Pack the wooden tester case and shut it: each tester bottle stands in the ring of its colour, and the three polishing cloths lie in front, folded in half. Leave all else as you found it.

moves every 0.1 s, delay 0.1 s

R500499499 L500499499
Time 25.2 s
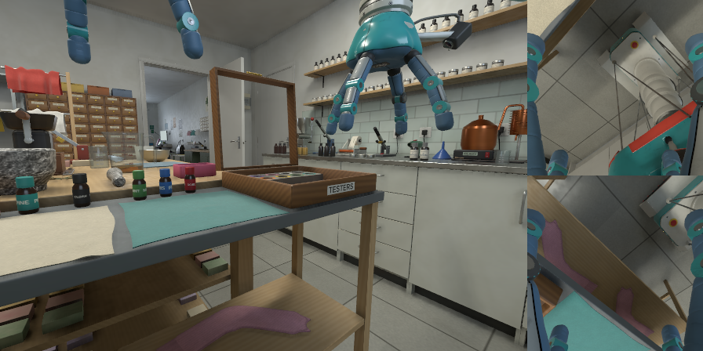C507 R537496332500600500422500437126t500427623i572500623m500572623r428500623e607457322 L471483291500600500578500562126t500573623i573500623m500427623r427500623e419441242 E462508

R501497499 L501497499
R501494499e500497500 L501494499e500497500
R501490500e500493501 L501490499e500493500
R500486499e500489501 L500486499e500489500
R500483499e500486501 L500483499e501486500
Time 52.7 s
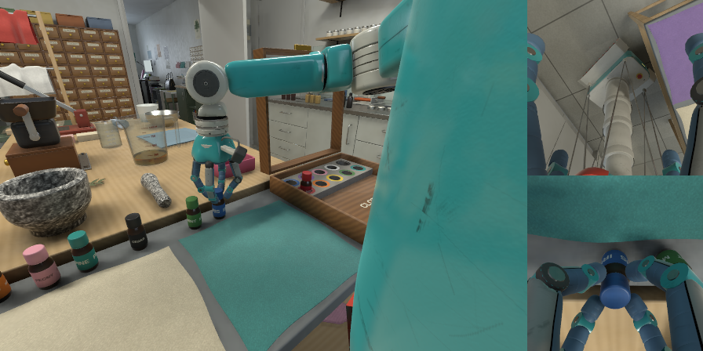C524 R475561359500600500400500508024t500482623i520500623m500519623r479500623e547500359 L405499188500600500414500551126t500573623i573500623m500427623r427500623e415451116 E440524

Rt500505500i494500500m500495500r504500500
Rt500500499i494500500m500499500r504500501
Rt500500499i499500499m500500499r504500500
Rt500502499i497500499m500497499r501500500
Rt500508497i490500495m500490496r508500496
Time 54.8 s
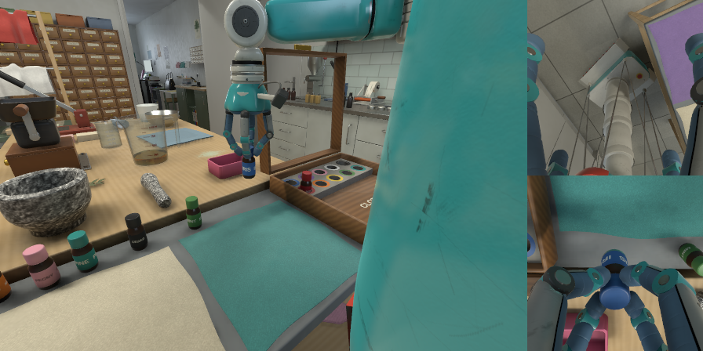C524 R494539365500600500400500508017t500486623i514500624m500516623r484500623e566478358 L405499188500600500414500551126t500573623i573500623m500427623r427500623e415451116 E440524

R539497527
R532499535
R525503539
R518514532
R511525521
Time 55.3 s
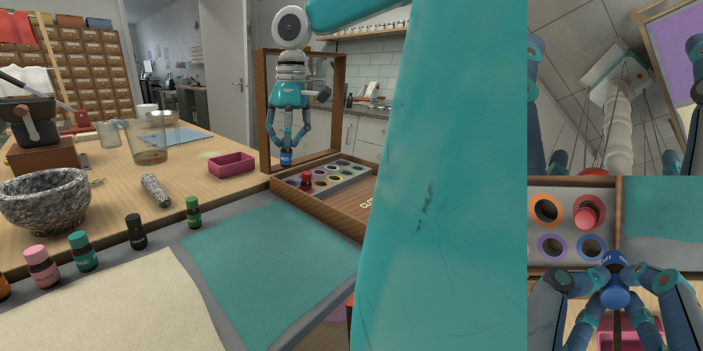C524 R513539381500600500400500508017t500486623i514500624m500516623r484500623e576464353 L405499188500600500414500551126t500573623i573500623m500427623r427500623e415451116 E440524

R506525510r514500493
R502518503
R500509499501501500500
hold
hold
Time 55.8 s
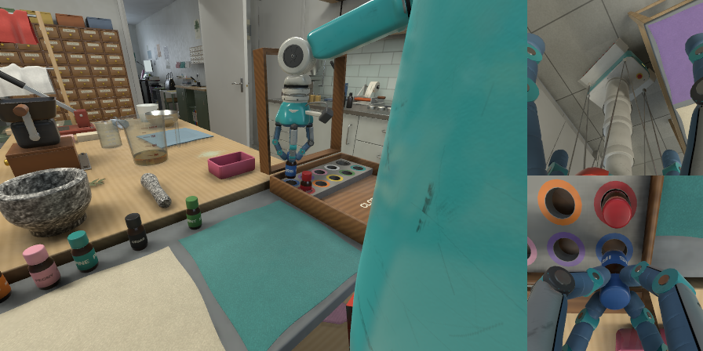C524 R516550387500600500400500508017t500486623i514500624m500516623r484500623e576471354 L405499188500600500414500551126t500573623i573500623m500427623r427500623e415451116 E440524

hold
R501500500
R502502499
R503503498
R502503498
R500504499
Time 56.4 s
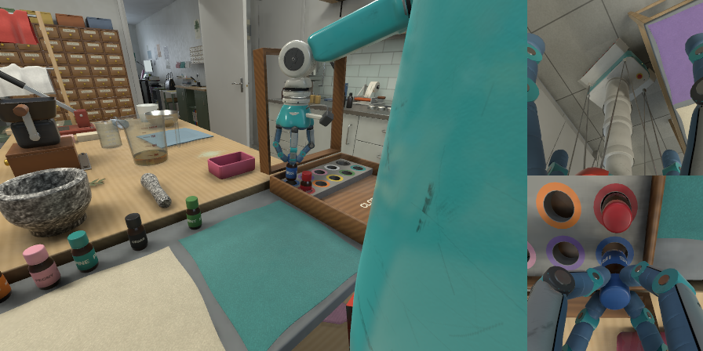C524 R517551387500600500400500509017t500486623i514500624m500516623r484500623e576471354 L405499188500600500414500551126t500573623i573500623m500427623r427500623e415451116 E440524

R500505499
R500504500
R501504500
R501504500
R501504500
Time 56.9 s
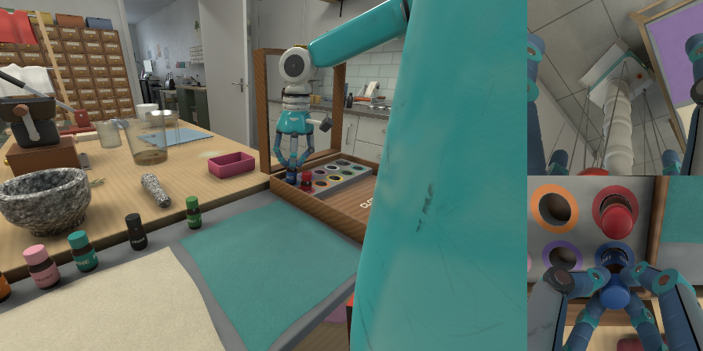C524 R517554387500600500400500509017t500486623i514500624m500516623r484500623e576473354 L405499188500600500414500551126t500573623i573500623m500427623r427500623e415451116 E440524

R500504500
R500505499
R500505499
R501504500
R501503500
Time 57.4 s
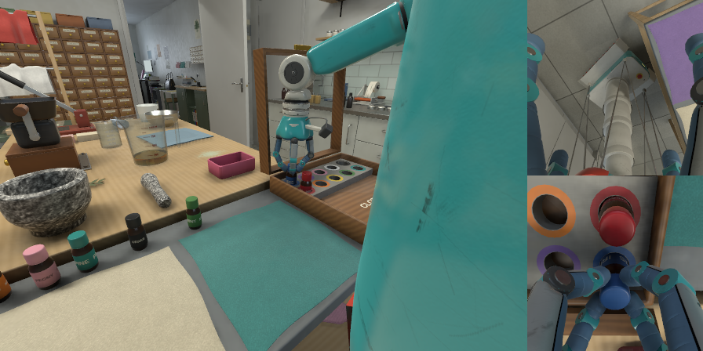C524 R517558387500600500400500509017t500486623i514500624m500516623r484500623e575475355 L405499188500600500414500551126t500573623i573500623m500427623r427500623e415451116 E440524

R500503499
R500503499
R501499500t500511495i483500491m500483492r516500492
Rt500512494i482500490m500482491r517500490
R500499500
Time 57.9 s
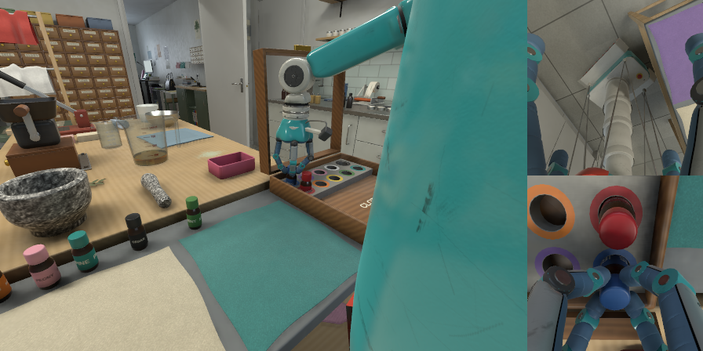C524 R517559387500600500400500509017t500486623i514500624m500516623r484500623e575476355 L405499188500600500414500551126t500573623i573500623m500427623r427500623e415451116 E440524

Rr517500491
hold
hold
Rt500509495i485500492m500486493r513500493
R500499499t500504499i494500498m500494498r505500498
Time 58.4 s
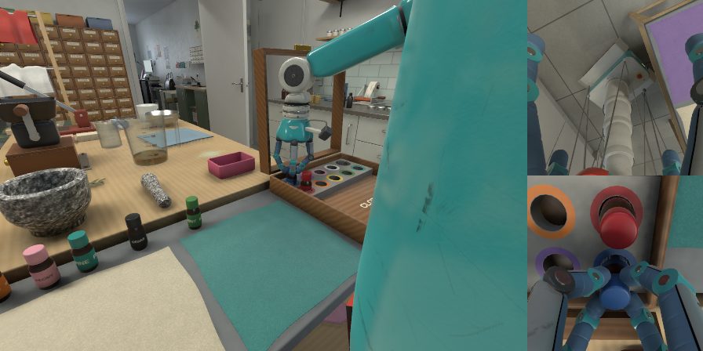C524 R517559387500600500400500509017t500486623i514500624m500516623r484500622e575476355 L405499188500600500414500551126t500573623i573500623m500427623r427500623e415451116 E440524

Rt500499500i501500500m500501500r499500500
Rt500498500i502500500m500502500r498500500
Rt500497500i503500500m500503500r497500500
Rt500496500i504500500m500504500r496500500
Rt500489499i512500499m500510499r489500500
hold
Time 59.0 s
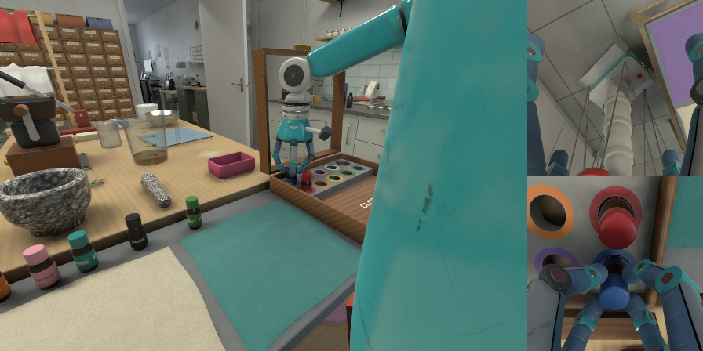C524 R517559387500600500400500509026t500481624i518500624m500520624r479500623e575476355 L405499188500600500414500551126t500573623i573500623m500427623r427500623e415451116 E440524

Rt500493500m500506500r494500501
Ri504500500r498500500
Ri501500500
hold
hold
R501492500
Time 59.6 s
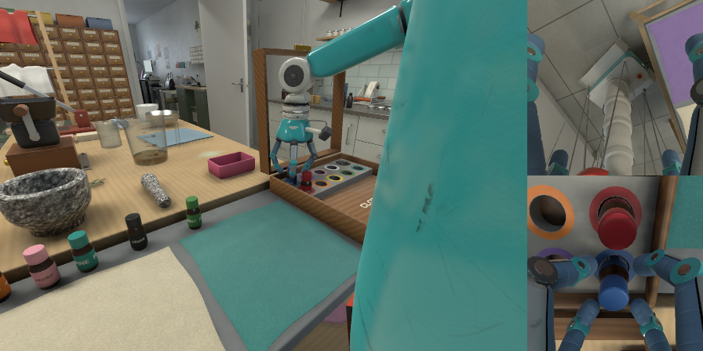C524 R517559387500600500400500509042t500472623i528500623m500528623r472500623e575476355 L405499188500600500414500551126t500573623i573500623m500427623r427500623e415451116 E440524

R500483499
R499474495
R496469490
R487477478
R478489467
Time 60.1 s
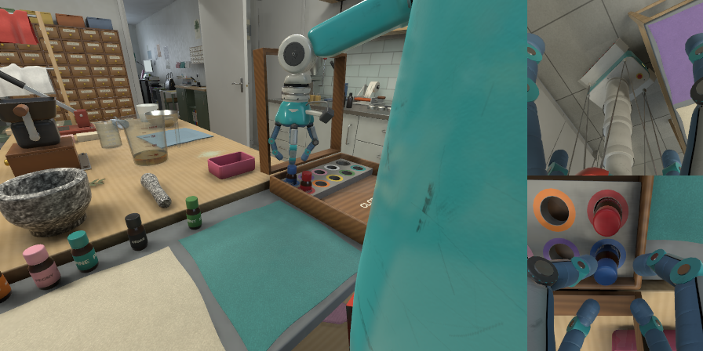C524 R515548383500600500400500509042t500472623i528500623m500528623r472500623e576469354 L405499188500600500414500551126t500573623i573500623m500427623r427500623e415451116 E440524

R470497466
R464498470
R462499472
R462499473
R462499473
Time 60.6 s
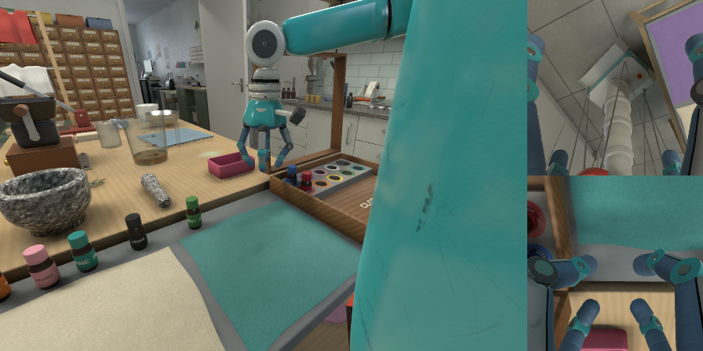C524 R495547365500600500400500509042t500472623i528500623m500528623r472500623e567482358 L405499188500600500414500551126t500573623i573500623m500427623r427500623e415451116 E440524

R461500474
R459503478
R458505482
R460505484
R464504486
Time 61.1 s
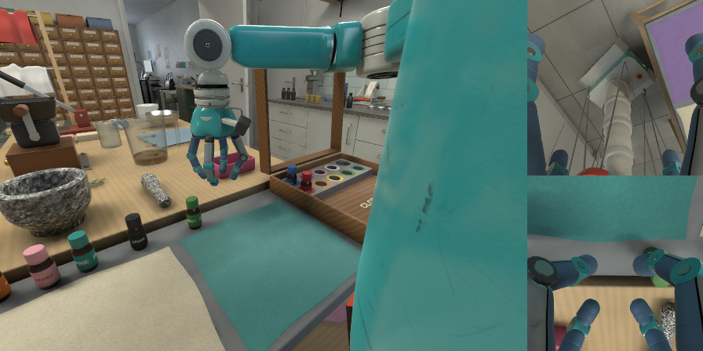C524 R473549353501600500400500509042t500472623i528500623m500528623r472500623e545496360 L405499188500600500414500551126t500573623i573500623m500427623r427500623e415451116 E440524

R474503489
R483502493
R492500497
hold
hold
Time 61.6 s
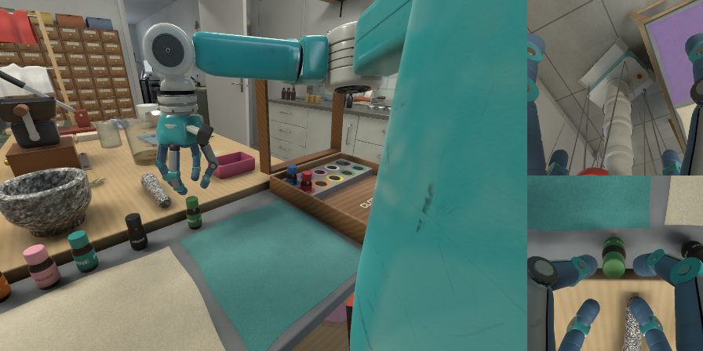C524 R464550350500600500400500509042t500472623i528500623m500528623r472500623e536499359 L405499188500600500414500551126t500573623i573500623m500427623r427500623e415451116 E440524

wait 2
R500502500
R500505500
R500510501
R500514501
R500516500
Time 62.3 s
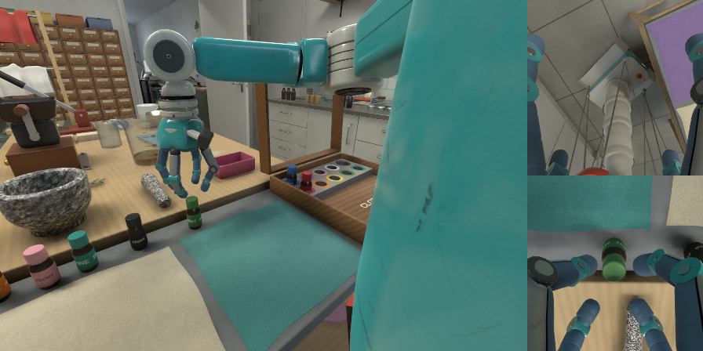C524 R464553350500600500400500509042t500472623i528500623m500528623r472500623e536501358 L405499188500600500414500551126t500573623i573500623m500427623r427500623e415451116 E440524

R501515500
R501512500
R500507500
R501503499
R501500499
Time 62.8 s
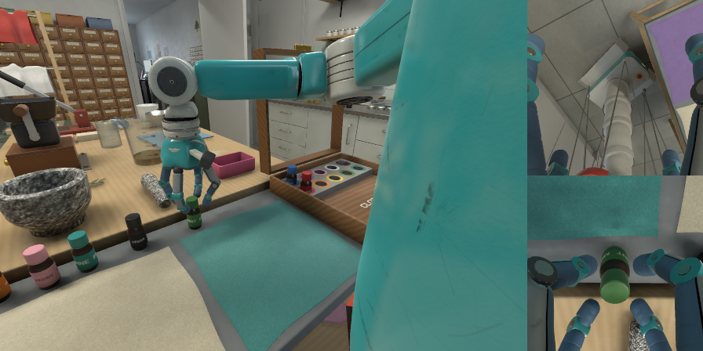C524 R464560351500600500400500509042t500472623i528500623m500528623r472500623e536504357 L405499188500600500414500551126t500573623i573500623m500427623r427500623e415451116 E440524

hold
Rt500505500i496500500m500495500r504500500
Ri495500500m500494500
Rt500506500m500494500r504500500
Rt500506500i495500500m500494500r504500500
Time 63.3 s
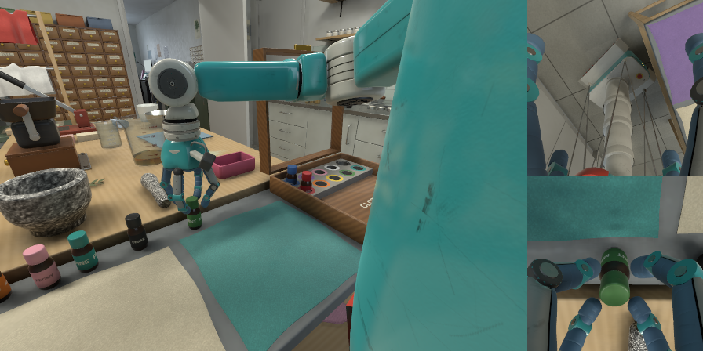C524 R464561351500600500400500509034t500476623i525500623m500524624r475500623e536504357 L405499188500600500414500551126t500573623i573500623m500427623r427500623e415451116 E440524

Rt500506500i495500500m500494500r504500500
Rt500506500i495500500m500494500r504500500
Rt500506500i495500500m500494500r505500500
Rt500506500i495500500m500494500r505500500
Rt500500499i495500500m500499499r505500500
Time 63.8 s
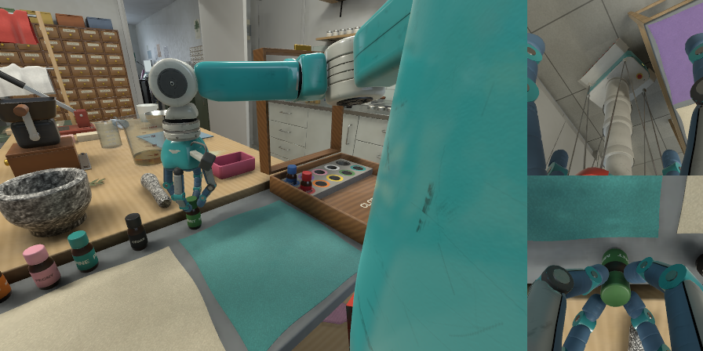C524 R464561351500600500400500509020t500484624i518500623m500517624r481500623e536504357 L405499188500600500414500551126t500573623i573500623m500427623r427500623e415451116 E440524

Ri495500500r505500500
Ri499500500r505500500
Rt500508497i493500496m500489496r506500497
Rt500513495i485500492m500482492r513500493
Rt500514494i482500490m500479490r516500490
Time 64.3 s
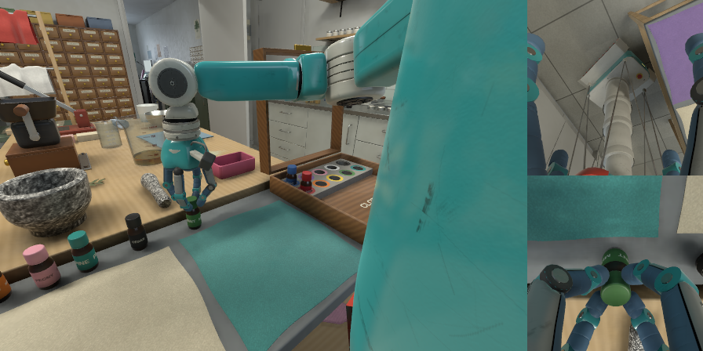C524 R464561351500600500400500509018t500485623i516500623m500516624r484500623e536504357 L405499188500600500414500551126t500573623i573500623m500427623r427500623e415451116 E440524

Rt500511495i486500493m500483492r513500493
hold
hold
R500492500t500511495
R500482500
R501470500
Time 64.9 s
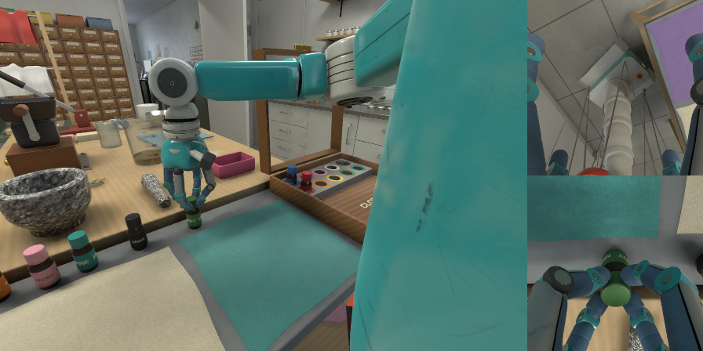C524 R464559351500600500400500509017t500485623i515500623m500516624r485500623e536503357 L405499188500600500414500551126t500573623i573500623m500427623r427500623e415451116 E440524

R503461500
R512459501
R524464503
R538477505
R546489507e547474502
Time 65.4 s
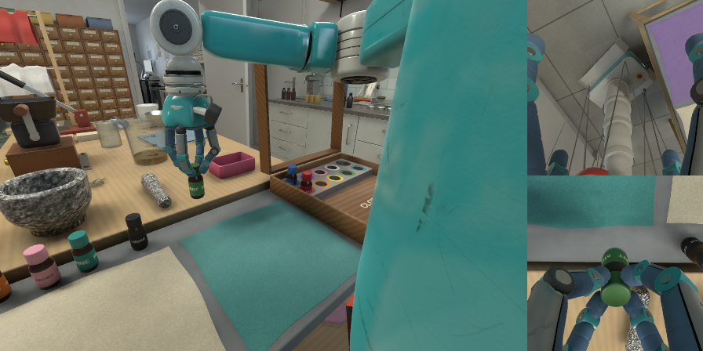C524 R469542351500600501400500509017t500485623i515500623m500516624r485500623e541495360 L405499188500600500414500551126t500573623i573500623m500427623r427500623e415451116 E440524

R548495512e549470498
R546496519e546469494
R543498524t500512494m500482491r512500494e542469490 Le500498500
R542499527
R542498529
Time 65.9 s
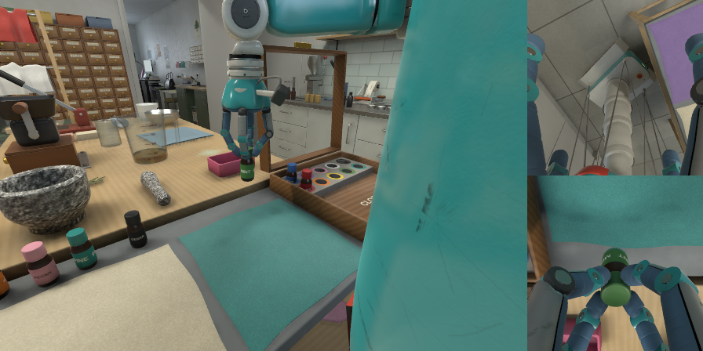C524 R496538361500600500400500509017t500486623i515500623m500516624r485500623e570475357 L405499188500600500414500551126t500573623i573500623m500427623r427500623e415451116 E440524

R542500528
R541499528
R541499529
R541499529
R542499529
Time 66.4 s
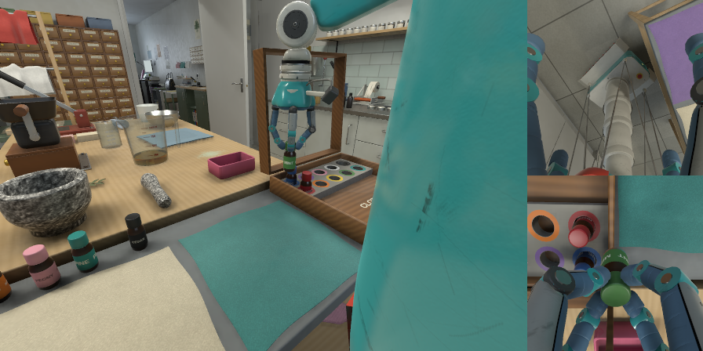C524 R518539377500600500400500509017t500486623i515500623m500516624r485500623e578453348 L405499188500600500414500551126t500573623i573500623m500427623r427500623e415451116 E440524

R542499529
R541499528i487501494r511501495
R542499528
R542499529501500499500
R542499529
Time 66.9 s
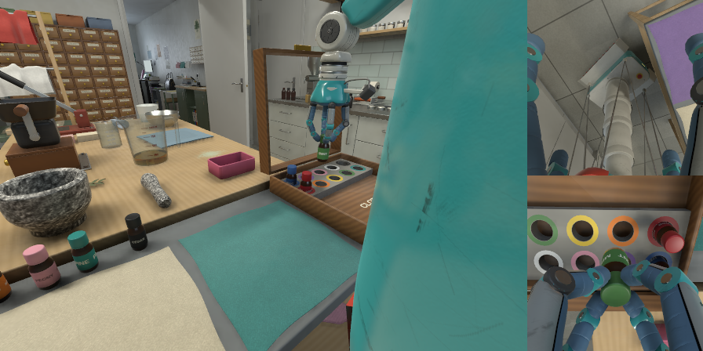C524 R541539393500600500400500509017t500485623i515500623m500516624r484500623e578446345 L405499188500600500414500551126t500573623i573500623m500427623r427500623e415451116 E440524

R539503527
R531514521
R520525513
R510526506
R503518502
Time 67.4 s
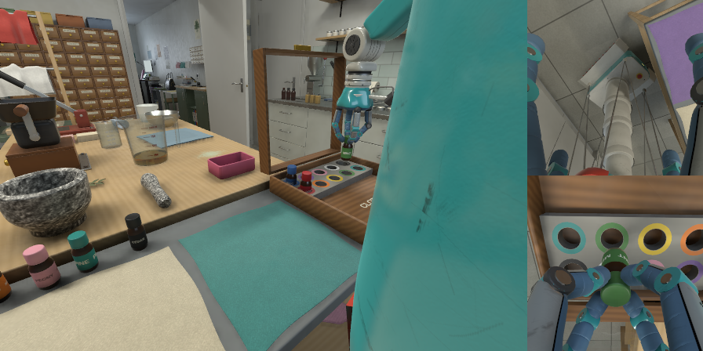C524 R556545404500600500400500509017t500485623i515500623m500516624r484500623e579452347 L405499188500600500414500551126t500573623i573500623m500427623r427500623e415451116 E440524

R501508500
R500502499
hold
hold
hold
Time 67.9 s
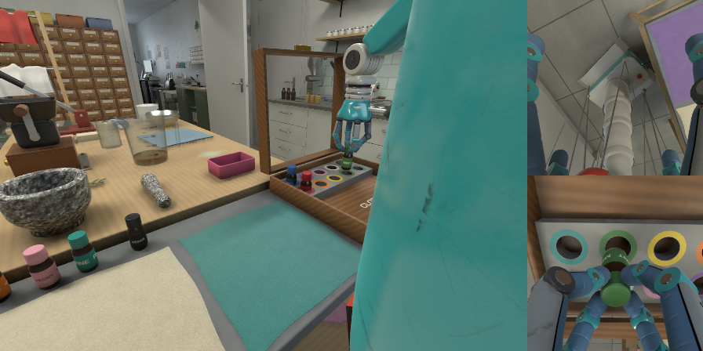C524 R557550405500600500400500509017t500485623i515500623m500516624r484500623e579456349 L405499188500600500414500551126t500573623i573500623m500427623r427500623e415451116 E440524

R500500498t500513493i488501494m500481490r511501495
R501501496
R502502495
R501502496
R500504497i488501494r510501495
R501505499
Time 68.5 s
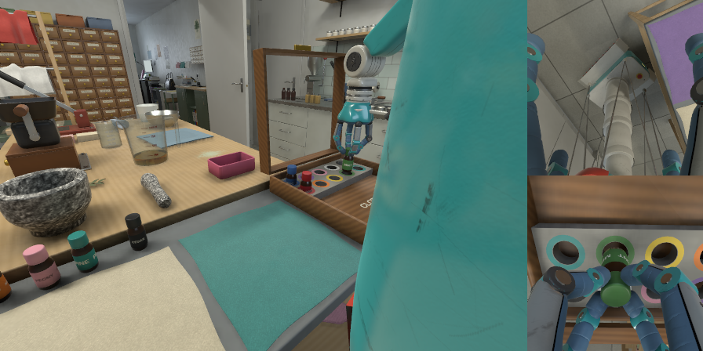C524 R557552403500600501400500509017t500486623i515500623m500516624r484500623e580456349 L405499188500600500414500551126t500573623i573500623m500427623r427500623e415451116 E440524

R501505500i488501494r510501495
R501504500i488501494r510501495
R500504500i488501494r510501495
R500505500i488501494r510501495
R500505500i488501494r510501495
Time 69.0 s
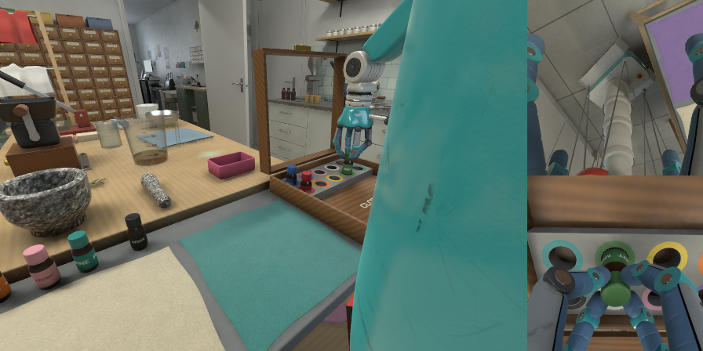C524 R557555403501600501400500509017t500486623i515500623m500516624r484500623e580458349 L405499188500600500414500551126t500573623i573500623m500427623r427500623e415451116 E440524

R500504500i488501494m499481489r510501495
R500504499i488501494m499481489r510501495
R500504499i488502494m499481489r510502495
R501504499i488502495m499481490r510502496
R501504500i488502495m499481490r510502496
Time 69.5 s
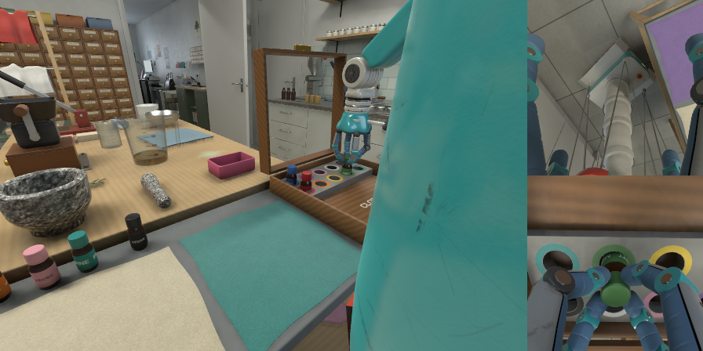C524 R557558403500600501400500508017t500486623i515500623m500516623r484500623e580460350 L405499188500600500414500551126t500573623i573500623m500427623r427500623e415451116 E440524

R500499500t500514493i487502494m499480489r511502495
Rt500515492i486502493m499478488r513502494
R501499500i485502493m499478488r513502494
R501499499i486502493m499478488r513502494
Ri486502493m499478488r513502494
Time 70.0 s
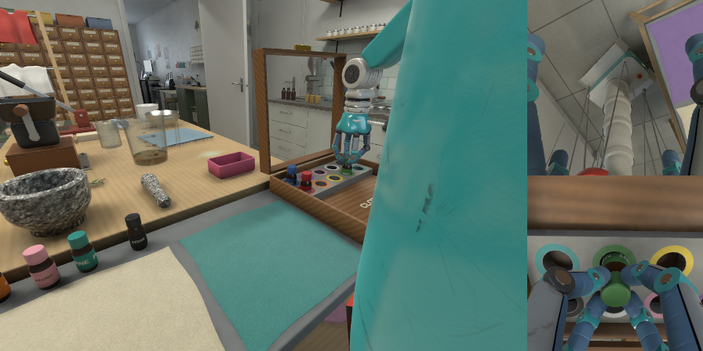C524 R557558403500600501400500508017t500486623i515500623m500516624r484500623e580460350 L405499188500600500414500551126t500573623i573500623m500427623r427500623e415451116 E440524

Ri486502493m499478487r513502494
Rt500514493i487502494m499480489r511502495
Rt500506497i494501498m500491496r505501498
Rt500499500i501500500m500501500r499500500
Rt500498500i502500500m500502500r498500500
Rt500497500i503500500m500503500r497500500
Rt500496500i504500500m500503500r496500500
Rt500491500i509500500m500509500r491500500
Rt500490500i509500500m500509500r491500500
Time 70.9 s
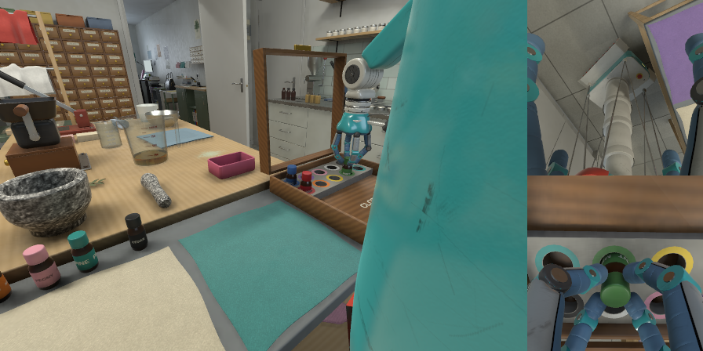C524 R557558403500600500400500509024t500482623i518500624m500519624r481500623e580460350 L405499188500600500414500551126t500573623i573500623m500427623r427500623e415451116 E440524

hold
hold
hold
hold
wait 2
R500492500
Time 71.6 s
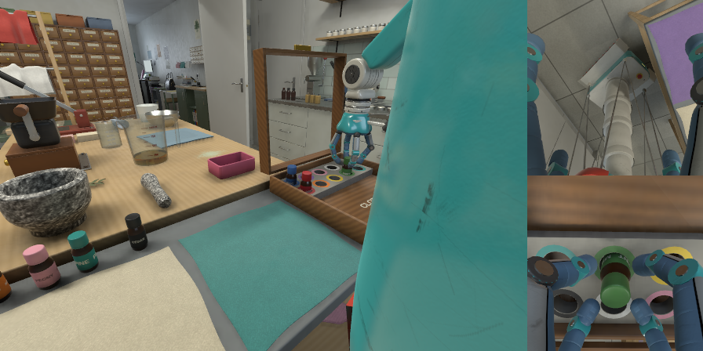C524 R557558403500600501400500509043t500472623i527500624m500528624r472500623e580460350 L405499188500600500414500551126t500573623i573500623m500427623r427500623e415451116 E440524

R499483499
R495474496
R489469492
R476478485
R464490477
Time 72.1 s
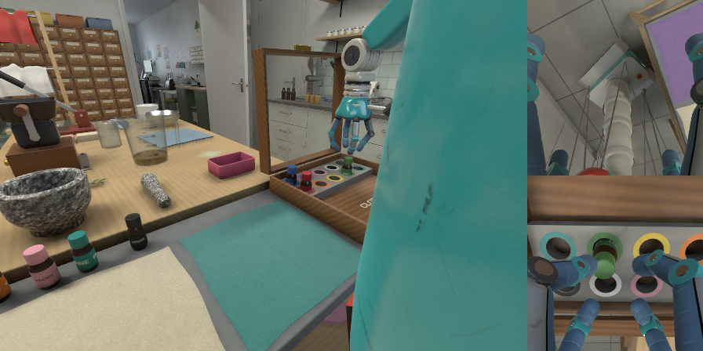C524 R553547401501600501400500509043t500472623i527500624m500528624r472500623e579452347 L405499188500600500414500551126t500573623i573500623m500427623r427500623e415451116 E440524

R459498474499500501500
R459499474
R459499473
R459498473
R459499474
